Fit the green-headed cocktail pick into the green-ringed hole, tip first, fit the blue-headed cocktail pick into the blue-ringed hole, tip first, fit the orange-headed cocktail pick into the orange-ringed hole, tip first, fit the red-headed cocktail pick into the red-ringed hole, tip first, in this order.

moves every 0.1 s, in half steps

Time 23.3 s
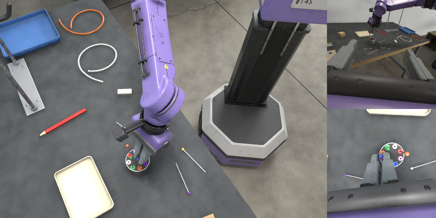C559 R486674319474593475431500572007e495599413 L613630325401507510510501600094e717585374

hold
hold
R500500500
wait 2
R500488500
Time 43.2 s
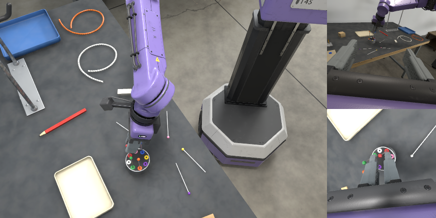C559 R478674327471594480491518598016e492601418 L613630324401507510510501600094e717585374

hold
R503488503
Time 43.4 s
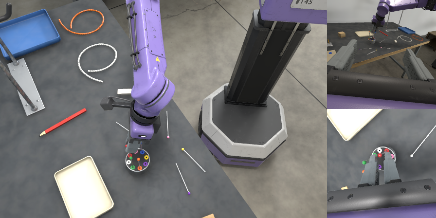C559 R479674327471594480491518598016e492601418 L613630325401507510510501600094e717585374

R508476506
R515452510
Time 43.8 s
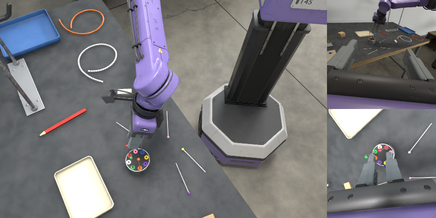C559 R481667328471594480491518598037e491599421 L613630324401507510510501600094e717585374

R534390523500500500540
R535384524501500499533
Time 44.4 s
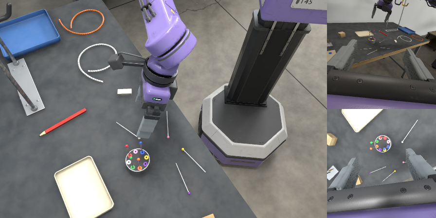C559 R488644333472594480491518598094e491595427 L613630325401507510510501600094e717585374

hold
hold
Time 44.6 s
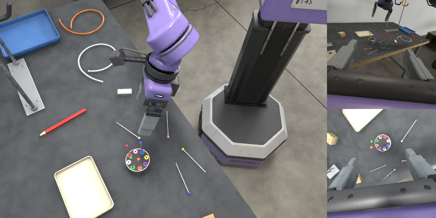C559 R488643333471594480491518598094e491594427 L613630325401507510510501600094e717585374

hold
hold
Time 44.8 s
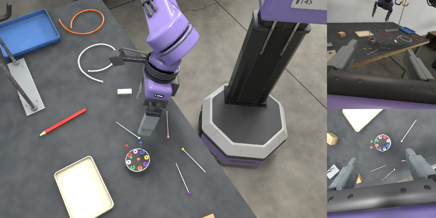C559 R488642333472594480491518598094e491594427 L613630325401507510510501600094e717585374

hold
hold
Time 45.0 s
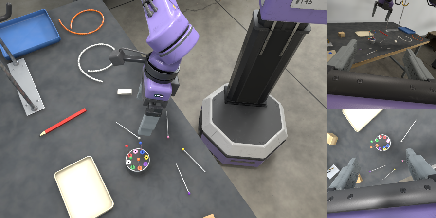C559 R488642333472594480491518598094e491594427 L613630325401507510510501600094e717585374

hold
hold
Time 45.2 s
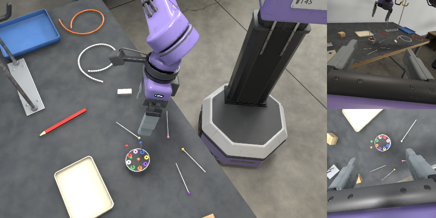C559 R488642333472594480491518598094e491594427 L613630325401507510510501600094e717585374

hold
hold
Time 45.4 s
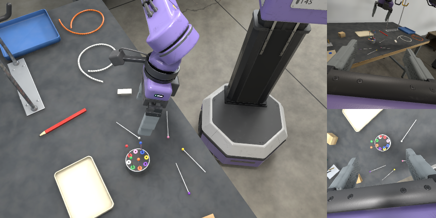C559 R488642333472594480491518598094e491594427 L613630325401507510510501600094e717585374

done
